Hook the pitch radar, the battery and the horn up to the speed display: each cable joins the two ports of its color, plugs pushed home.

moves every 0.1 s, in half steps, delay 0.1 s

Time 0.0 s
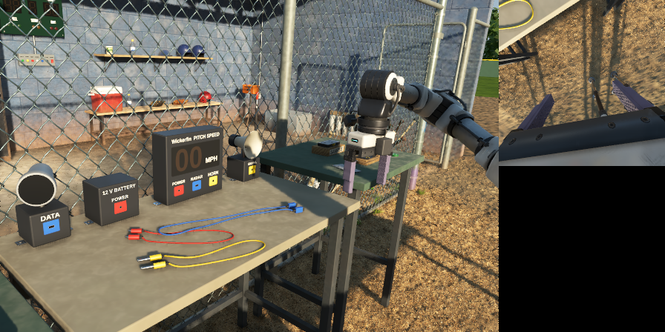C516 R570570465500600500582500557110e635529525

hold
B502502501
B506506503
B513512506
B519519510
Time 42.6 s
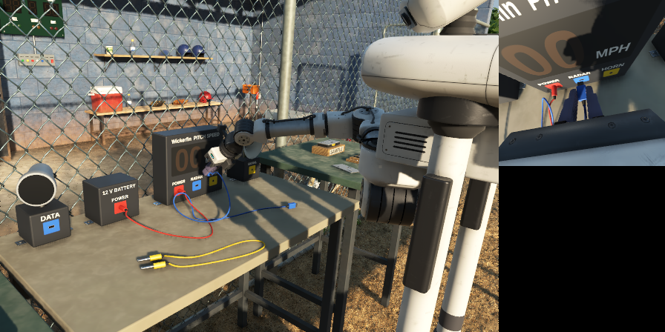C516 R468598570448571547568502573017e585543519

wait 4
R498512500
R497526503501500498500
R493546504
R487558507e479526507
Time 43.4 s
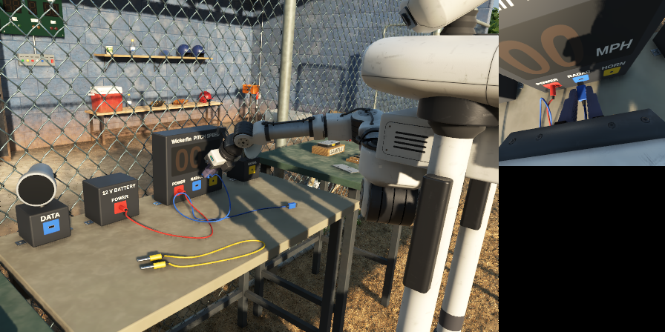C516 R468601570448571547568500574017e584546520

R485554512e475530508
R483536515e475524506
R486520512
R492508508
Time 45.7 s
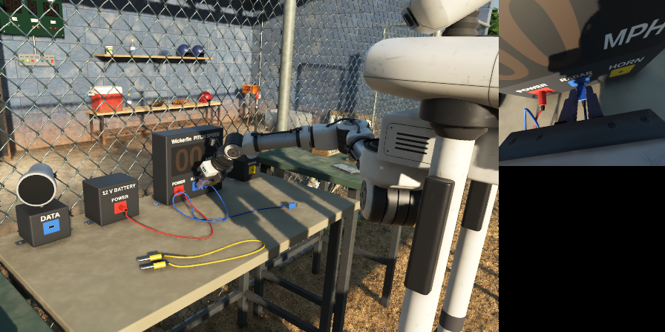C516 R462612575450574544569503572017e576552522

R475500523513498501500e479494499
R477500522505498511500e494512501
Re499518502
R476502520504498509500
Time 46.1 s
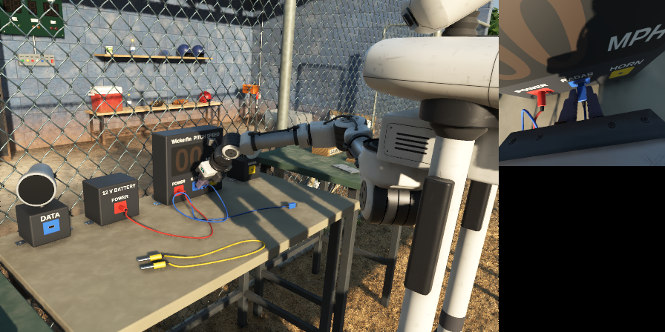C516 R462611575452574547569499572017e574550521

hold
hold
R480502518
R485502514
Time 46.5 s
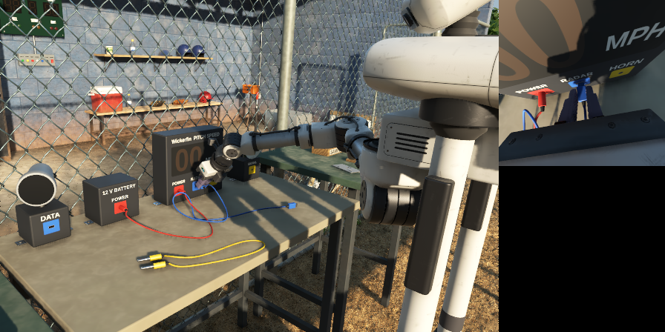C516 R462611575452574547569500572017e575550522

R493502506
R503502497
R513500486
R521494478
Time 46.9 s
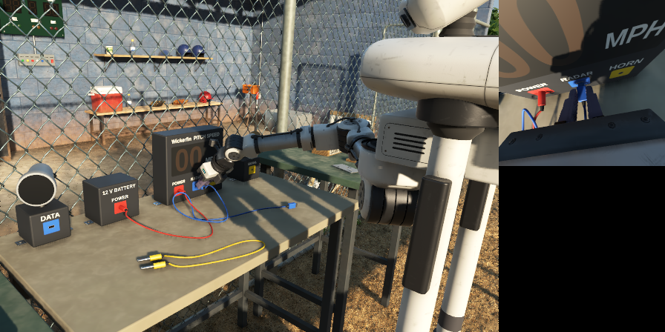C516 R463612574449572548569500573017e577551522

R520474482
R515456486e519468493
R510448489e510458491
R508450492
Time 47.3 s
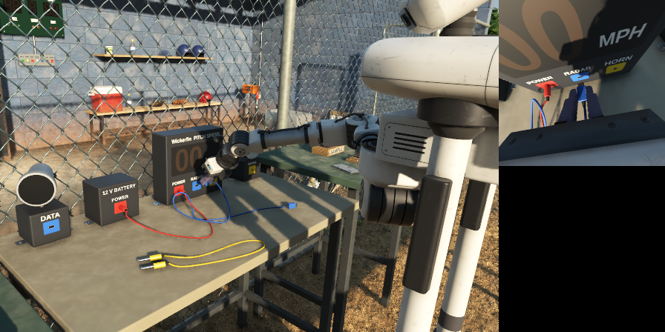C516 R467605571449571548569500573017e582547521

R505462495
R504474499
hold
R500498500
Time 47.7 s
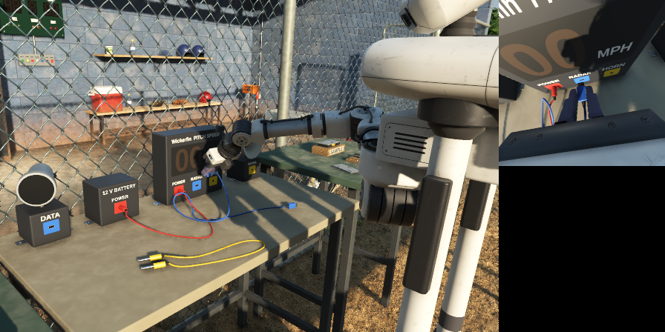C516 R468598570449571548569500573017e584542519

hold
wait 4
R498510500
R497526503
R493546506502498500500
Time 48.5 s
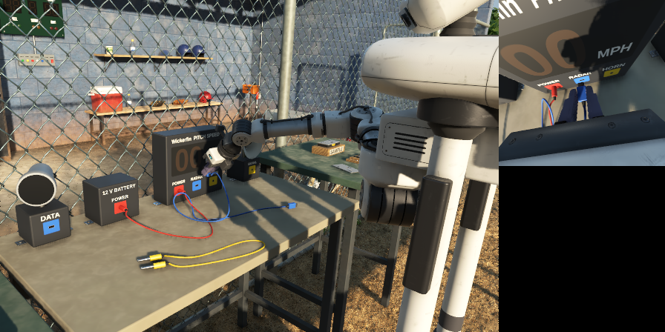C516 R467598570449571548569500573017e584542519

R490558511e485530508
R487552514e481526507
R483536515
R486518512
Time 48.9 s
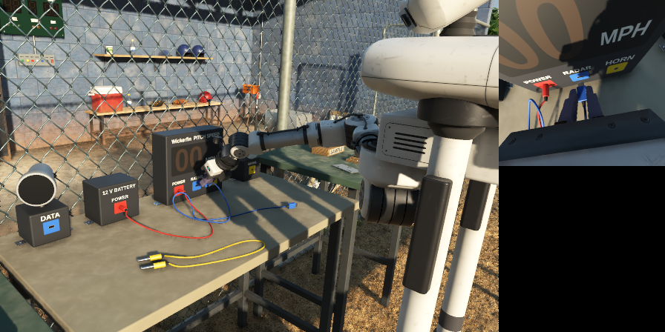C516 R465609572449571548568499573017e581548521

R491508506
R497502503
hold
hold
